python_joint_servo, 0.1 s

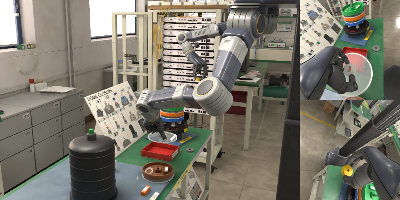R joints 54 86 -105 66 111 -107 -149, 410 -364 288, 0 0 -100, -95 32 0, 24, tips 15 25 125, 24 64 125, 6 64 126, -10 43 56, -22 42 51. L joints 74 46 -104 80 90 -57 -46, 393 169 126, -29 -23 -93, -61 80 -1, 19, tips 17 -23 107, 17 -69 108, 6 -45 63, -11 -43 56, -22 -42 51. Torso joints 770. Base. Camera -111 1341 611, 42 -87 -25, -90 -44 0
right.servo_j([0.944, 1.501, -1.829, 1.146, 1.938, -1.867, -2.604])
right.gripper.move(0.024)
right.move_thumb(0.015, 0.025, 0.125)
right.move_index(0.024, 0.064, 0.125)
right.move_middle(0.006, 0.064, 0.126)
right.move_ring(-0.010, 0.043, 0.056)
right.move_little(-0.022, 0.042, 0.051)
left.servo_j([1.288, 0.799, -1.815, 1.404, 1.579, -1.002, -0.795])
left.gripper.move(0.019)
left.move_thumb(0.017, -0.023, 0.107)
left.move_index(0.017, -0.069, 0.108)
left.move_middle(0.006, -0.045, 0.063)
left.move_ring(-0.011, -0.043, 0.056)
left.move_little(-0.022, -0.042, 0.051)
torso.move(0.770)
base.move(0.000, 0.000, 0.000)

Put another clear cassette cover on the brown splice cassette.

right.gripper.move(0.009)
right.move_thumb(0.016, 0.037, 0.122)
right.move_index(0.023, 0.057, 0.123)
right.move_middle(0.006, 0.059, 0.124)
right.move_ring(-0.011, 0.043, 0.056)
right.move_little(-0.021, 0.042, 0.051)
left.servo_j([1.406, 0.777, -1.842, 1.323, 1.612, -1.019, -0.933])
left.gripper.move(0.004)
left.move_thumb(0.017, -0.027, 0.105)
left.move_index(0.018, -0.062, 0.105)
left.move_ring(-0.010, -0.043, 0.056)
left.move_little(-0.021, -0.041, 0.052)
